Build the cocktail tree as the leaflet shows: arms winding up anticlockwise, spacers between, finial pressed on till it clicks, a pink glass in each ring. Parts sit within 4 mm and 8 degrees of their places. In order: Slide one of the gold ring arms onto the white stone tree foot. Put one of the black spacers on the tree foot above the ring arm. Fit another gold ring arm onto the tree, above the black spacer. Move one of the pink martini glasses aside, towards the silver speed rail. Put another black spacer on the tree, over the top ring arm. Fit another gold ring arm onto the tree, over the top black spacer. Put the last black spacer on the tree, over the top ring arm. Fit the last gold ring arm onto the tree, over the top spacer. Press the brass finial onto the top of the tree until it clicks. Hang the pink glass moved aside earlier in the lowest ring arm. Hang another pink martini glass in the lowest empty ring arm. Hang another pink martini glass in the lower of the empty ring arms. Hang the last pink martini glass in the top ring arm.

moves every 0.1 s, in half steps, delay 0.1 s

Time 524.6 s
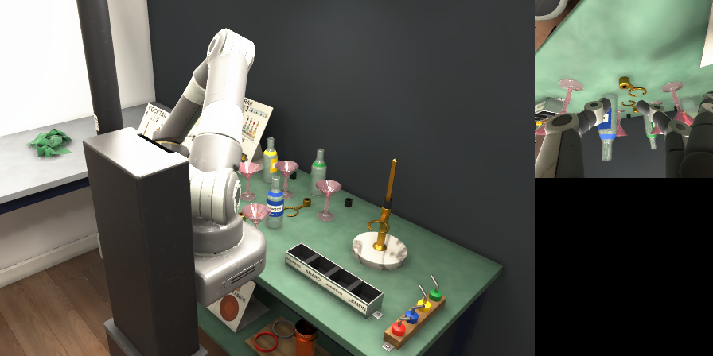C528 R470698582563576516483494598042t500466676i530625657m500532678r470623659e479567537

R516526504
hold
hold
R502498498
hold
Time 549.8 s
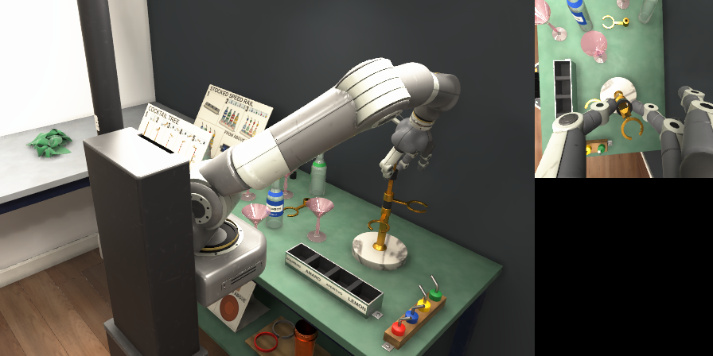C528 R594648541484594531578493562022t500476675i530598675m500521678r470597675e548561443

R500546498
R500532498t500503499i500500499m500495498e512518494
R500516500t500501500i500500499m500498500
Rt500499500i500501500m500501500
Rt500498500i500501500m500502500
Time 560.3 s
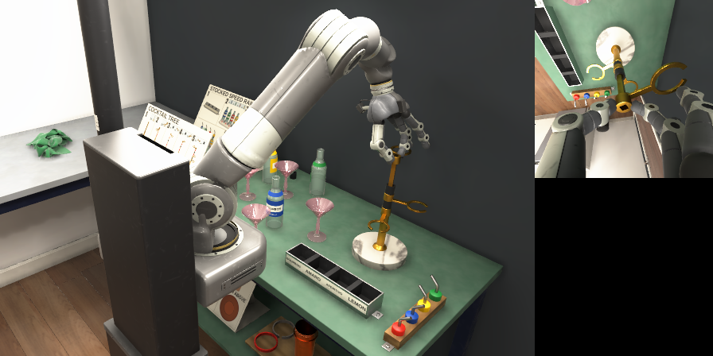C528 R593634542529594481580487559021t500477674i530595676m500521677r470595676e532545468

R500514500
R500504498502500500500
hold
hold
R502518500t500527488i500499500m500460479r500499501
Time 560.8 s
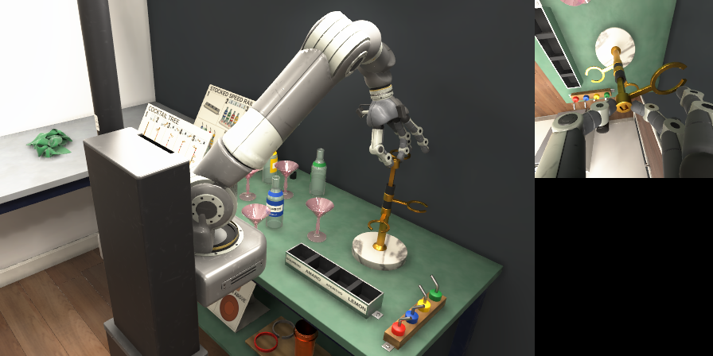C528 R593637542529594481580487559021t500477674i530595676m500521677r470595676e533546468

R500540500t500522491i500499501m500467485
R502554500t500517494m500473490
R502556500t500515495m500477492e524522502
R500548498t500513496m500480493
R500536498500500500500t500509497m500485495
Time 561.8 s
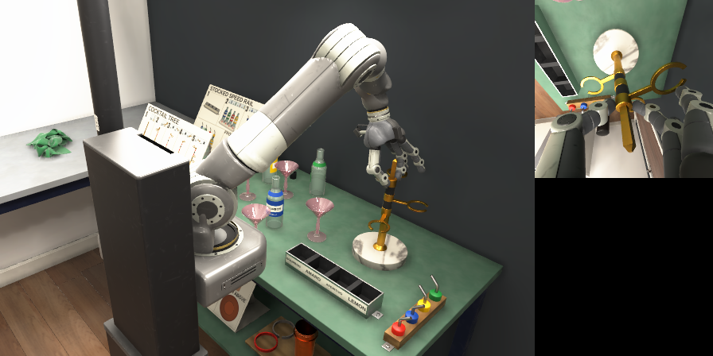C528 R593652542529594481580487558027t500474675i530594677m500524678r470594677e539551470

Rt500492500i500515492m500507500r500515492
Ri500519489r500517491
Rt500495501i500519489m500505500r500520488
Ri500516489r500516489
Ri500513490r500514490
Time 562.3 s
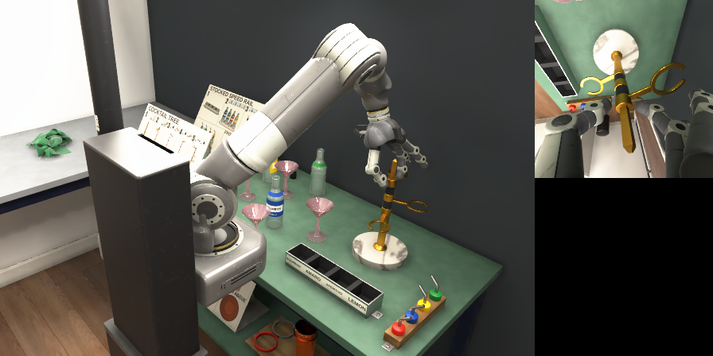C528 R593652542529594481580487558041t500466675i530613666m500531678r470612667e539551470

Ri500509492
Ri500506495r500505496
Rr500502498
Rr500501499
R500496500
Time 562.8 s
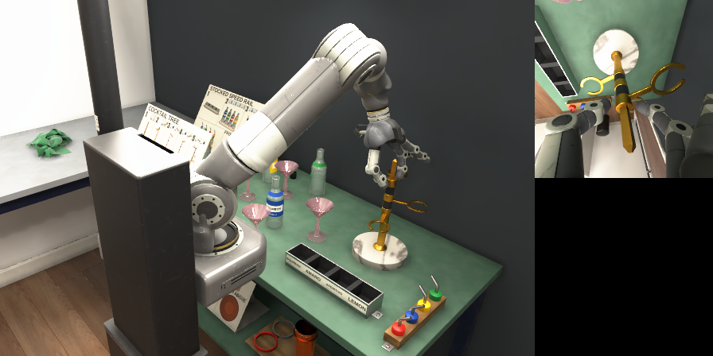C528 R593652542529594481580487558042t500466676i530625657m500532678r470623659e539551470

R494476504r500503497
R484454510500498500500
R472438516500494500500
R462434520502486502500e470472490
R446440525502470506500e470472480
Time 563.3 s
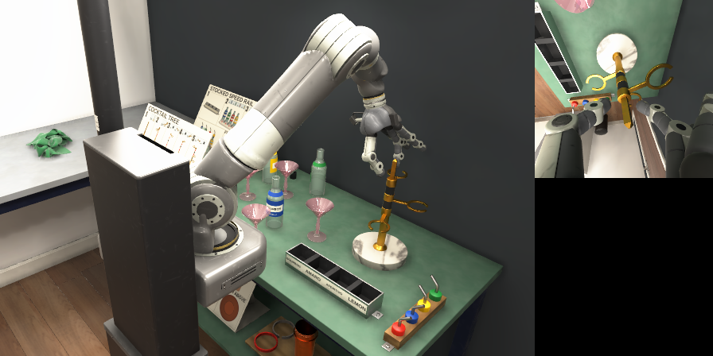C528 R589641545530594483578487561042t500466676i530625657m500532678r470622659e534547470

R434452527504458510500e470474476
R428462533504448510500e474478472
R426472533502444512500e482486474
R426478531502442512500e492492478
R426480531500442514500e498498482
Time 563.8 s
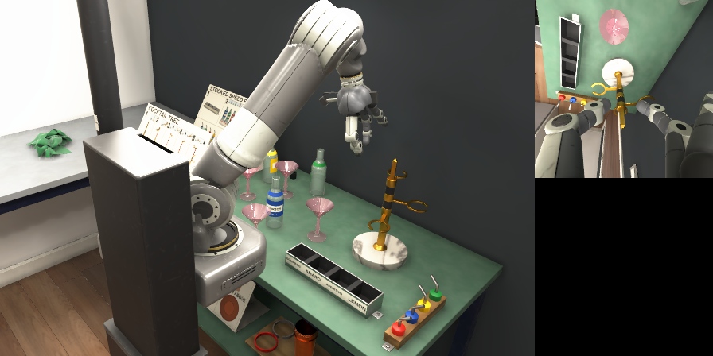C528 R569630554525597498543490590042t500466676i530625657m500532678r470622659e527541463

R426478533498442514500e506504490
R426478535498442514500
R428478535496442512500
R426478533494442512500
R426478535494442512500e518514524
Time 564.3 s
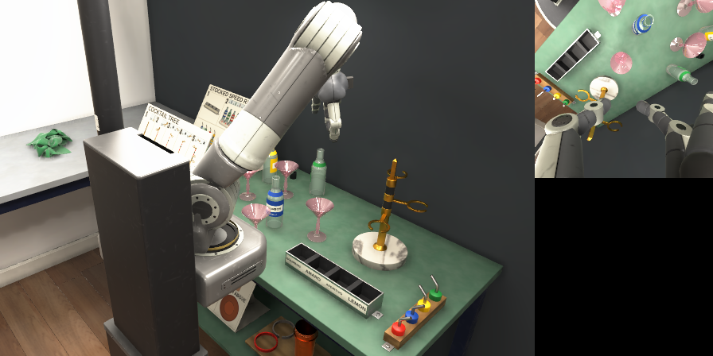C528 R548624563513599506488495599042t500466676i530625657m500532678r470622659e527541461

R426478537494442512500e518516532
R428480535492442510500e509514542
R430480531490446508500e503510548
R442484527492456506500e501508542
R460488519494468504500e500506534
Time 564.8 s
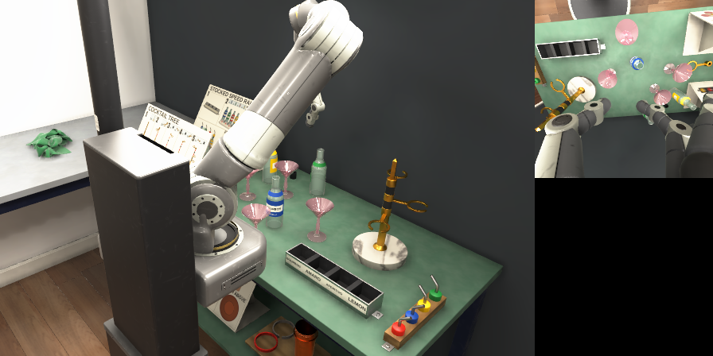C528 R527618572501600502438499579042t500466676i530625657m500532678r470622659e530544471

R480494510498482502500
hold
R500500498
hold
Rm500501500
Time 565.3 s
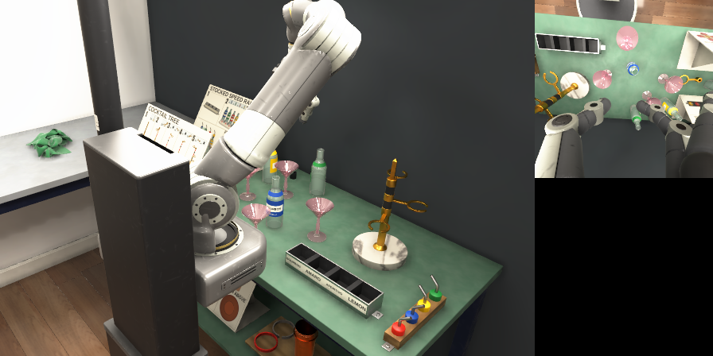C528 R523617574500600501430499571042t500466676i530625657m500532678r470622659e530545475

Rt500491503i500495504m500509503r500499501
Rt500472506i500485511m500525505r500490507
Rt500454503i500476516m500546502r500478514
Rt500450498i500472517m500547498r500472516
Rt500465495i500479511m500531496r500478511
Rt500480495m500518496
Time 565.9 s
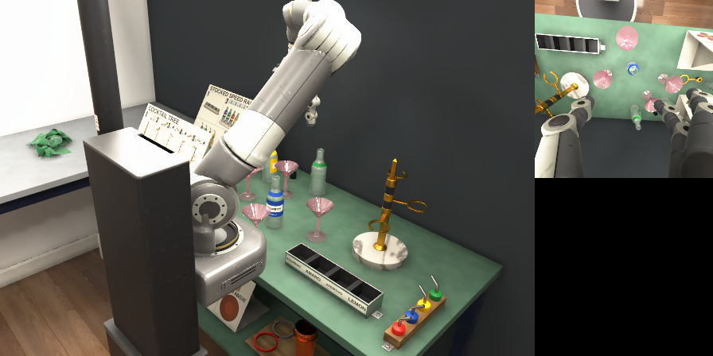C528 R523617574500600501430499571135t500420681i530599674m500579681r470599674e530545475

Rt500491496i500495502
hold
Rt500498499
B500500497
Rt500499500 B499500491
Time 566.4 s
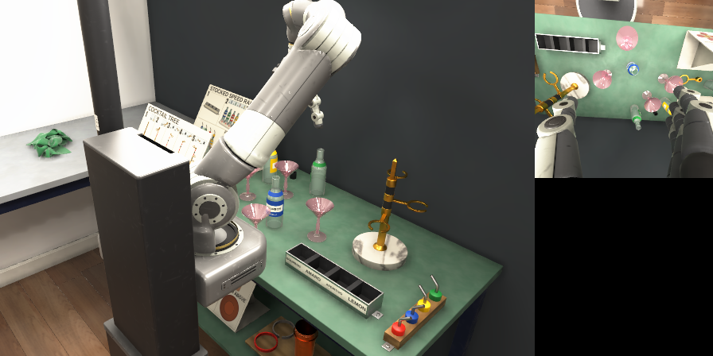C528 R523617574500600501430499571152t500408676i530591678m500591678r470591678e530545475

B499500483
B498500476
B498500471
B497500465
B497500459
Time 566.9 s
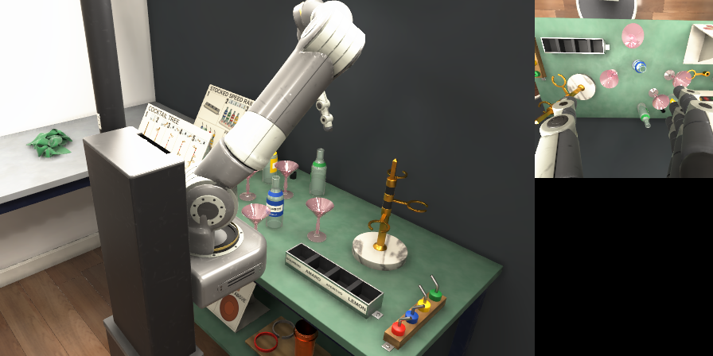C528 R533617568500600501436499577152t500407676i530591678m500591678r470591678e531545467

R502500498 B496500453
B496500448
B496500443
R500498500 B496500438
B495500434
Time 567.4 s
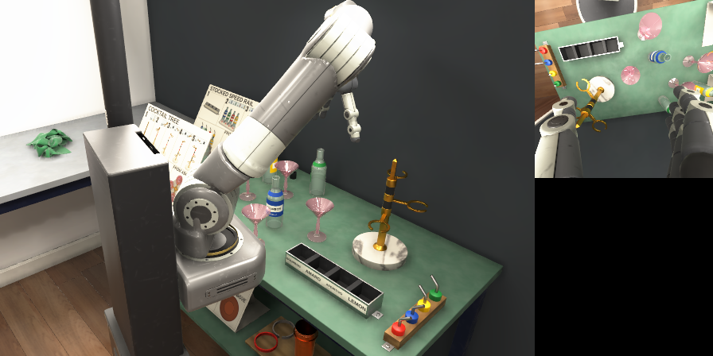C528 R552617552500600501450499587152t500407676i530591678m500591678r470591678e533545455

B494500430
R499500498 B494500427
B494500424
B494500422
B494501420
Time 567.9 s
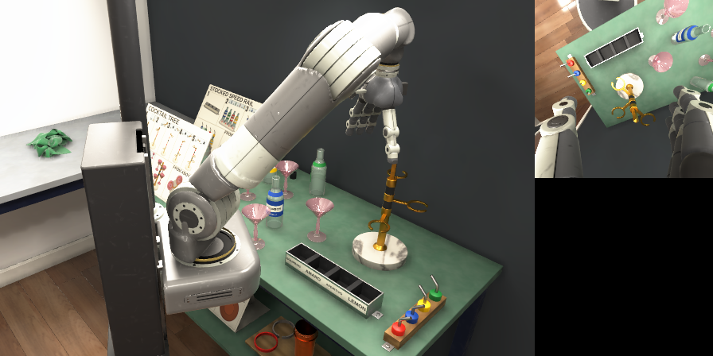C528 R577617518500600501479499598152t500407676i530591678m500591678r470591678e529545428

B494501418
B494501417
B494501418
R500500500 B494501418
B494501419
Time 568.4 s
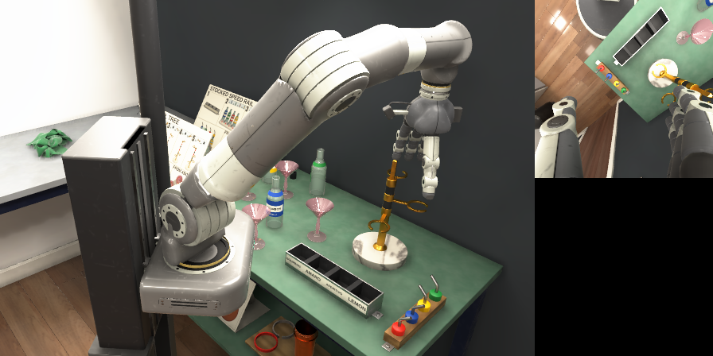C528 R591617475500600501511499599152t500407676i530591678m500591678r470591678e517545406

B494501420
B494501422
B494501425
B494500428
B495500431
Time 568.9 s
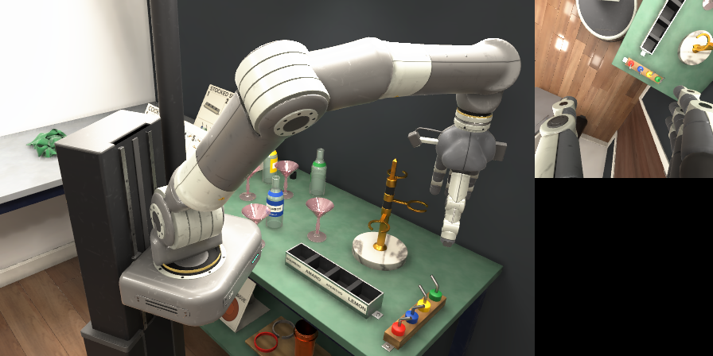C528 R591617433500600501540499592152t500407676i530591678m500591678r470591678e500545389

B495500434
B495500438
B496500443
B496500448
B497500454
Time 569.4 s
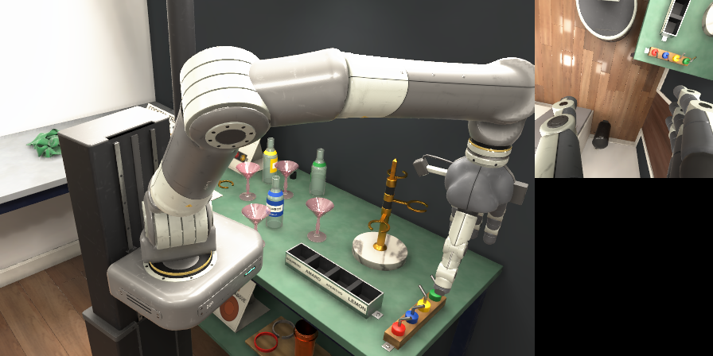C528 R583617403501600500559499580152t500407676i530591678m500591678r470591678e487545382

R500500502 B497500460
B497500466
B498500471
R500498502 B499500478
B499500484
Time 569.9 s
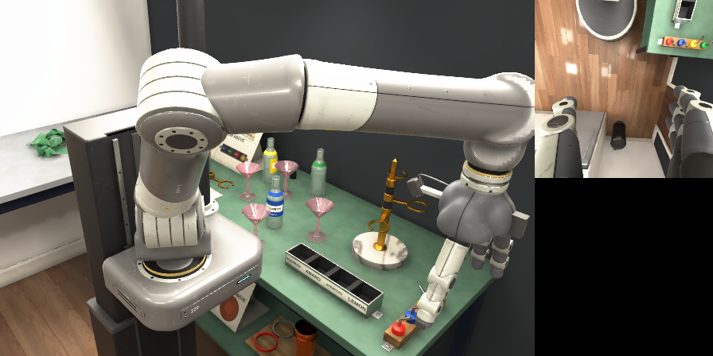C528 R574617385501600500571499571152t500407676i530591678m500591678r470591678e476545378

R502500502 B499500491
B498500497
B493500500
B483500500
B472500500
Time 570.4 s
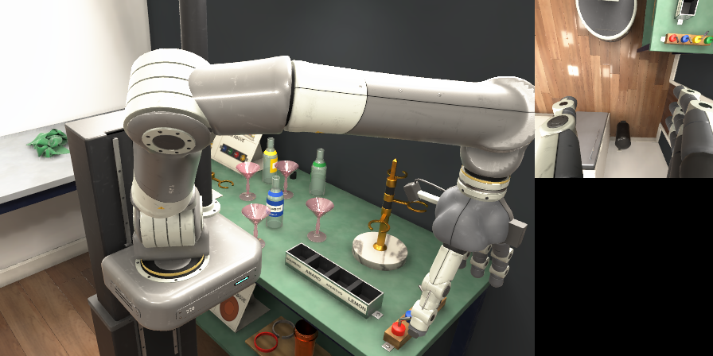C528 R572617381501600500573499568152t500407676i530591678m500591678r470591678e473545378

B462500501
B454500501
B447500500
B442500500
B438500500
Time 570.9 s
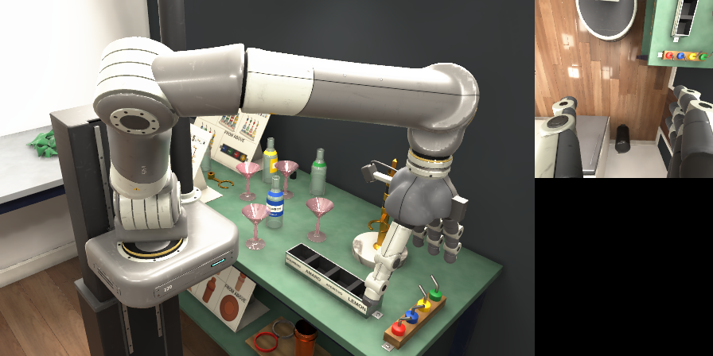C528 R555617400500600500573499568152t500407676i530591678m500591678r470591678e453545399

B436500500
B436500500
B436500501
B440500501
R500500500 B445500500
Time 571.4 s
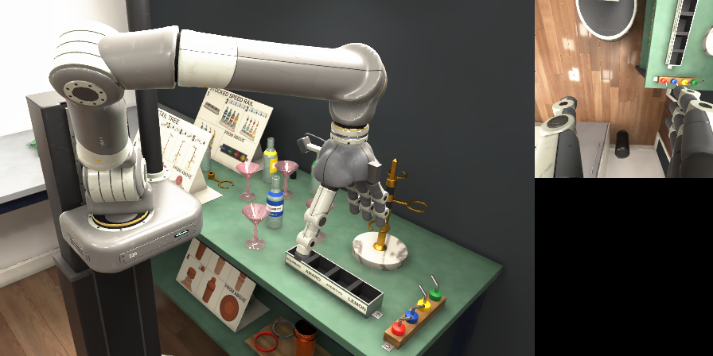C528 R533617424501600500573499568152t500407676i530591678m500591678r470591678e433545420

B451500500
B459500500
B468500500
B478500500
B488500500
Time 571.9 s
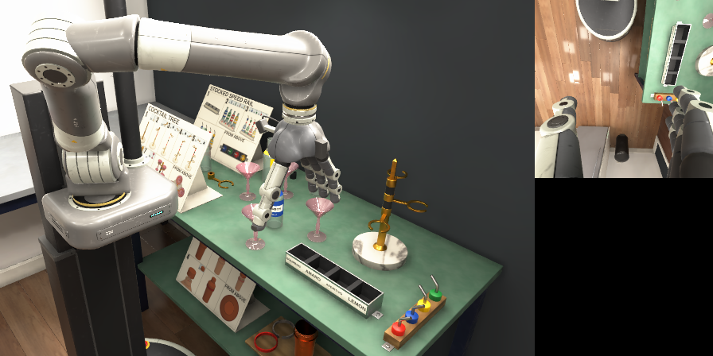C528 R515617443501600500573499569152t500407676i530591678m500591678r470591678e416545439

B497500502
B501500507
B502500515
B503500523
B503500531
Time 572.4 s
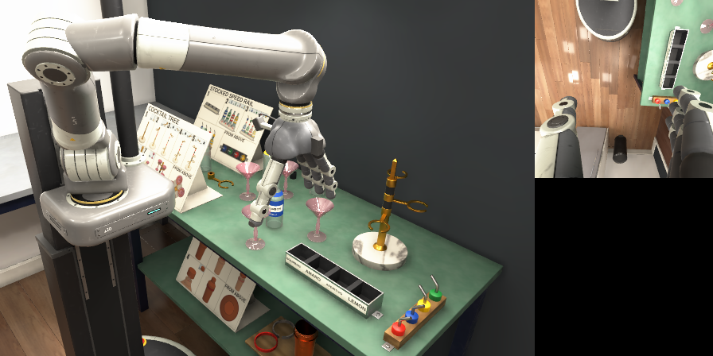C528 R515617448501600500571499570152t500407676i530591678m500591678r470591678e416545441

R502500502 B503500538
B504500545
B505500551
B506500557
B506500562
